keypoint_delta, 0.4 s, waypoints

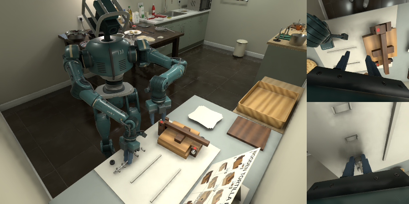R -127 798 576, -11 93 -36, 73 -17 -66, 21. L 26 594 664, 0 100 1, 92 0 40, 48. Base. Camera 824, 0 59 81, 100 -1 0

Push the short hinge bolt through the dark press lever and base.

R500479500503499497496500503 L500500500 B500500500
